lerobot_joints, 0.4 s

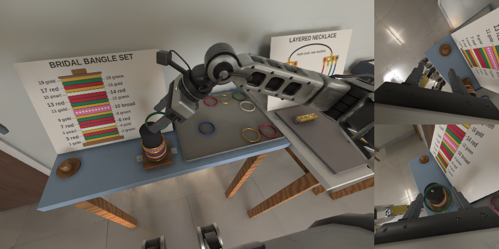R joints 70 40 -69 119 -97 59 -3, 398 11 179, 14 69 -71, 98 -21 0, 67. L joints 127 78 -112 115 -77 100 -98, 357 354 227, 0 0 -100, 70 -71 0, 60. Torso joints 381. Base. Head -11 48. Camera 117 -15 452, 65 -13 -75, -20 -98 0
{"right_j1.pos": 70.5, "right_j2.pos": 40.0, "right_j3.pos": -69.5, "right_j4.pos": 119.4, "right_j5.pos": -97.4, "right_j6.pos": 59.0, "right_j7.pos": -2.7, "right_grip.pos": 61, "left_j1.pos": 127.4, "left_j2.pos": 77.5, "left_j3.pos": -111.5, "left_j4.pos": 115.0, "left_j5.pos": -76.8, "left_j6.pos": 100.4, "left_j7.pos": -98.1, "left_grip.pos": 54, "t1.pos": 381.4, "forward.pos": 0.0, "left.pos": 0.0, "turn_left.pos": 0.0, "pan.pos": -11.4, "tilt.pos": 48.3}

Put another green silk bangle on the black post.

{"right_j1.pos": 70.9, "right_j2.pos": 35.1, "right_j3.pos": -70.6, "right_j4.pos": 118.6, "right_j5.pos": -100.8, "right_j6.pos": 59.1, "right_j7.pos": 1.2, "right_grip.pos": 56, "left_j1.pos": 127.4, "left_j2.pos": 77.6, "left_j3.pos": -111.5, "left_j4.pos": 115.0, "left_j5.pos": -76.8, "left_j6.pos": 100.4, "left_j7.pos": -98.1, "left_grip.pos": 54, "t1.pos": 381.4, "forward.pos": 0.0, "left.pos": 0.0, "turn_left.pos": 0.0, "pan.pos": -11.4, "tilt.pos": 48.2}
